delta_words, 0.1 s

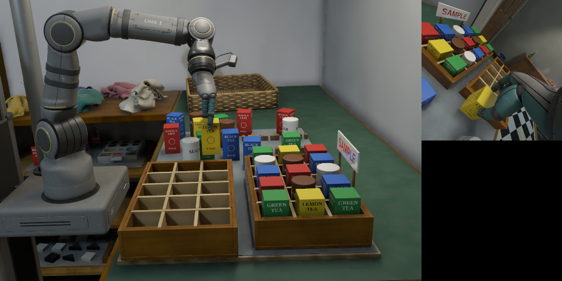R -14 267 954, 0 100 0, 1 0 -100, 24, tips 13 13 104, 13 63 105, 5 37 57. Base. Camera 415, -1 31 95, 100 4 0

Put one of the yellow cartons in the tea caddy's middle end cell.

R left 34 up 9 near 46 cw 2 close 15t500507499i501493499m500500498 B500500500
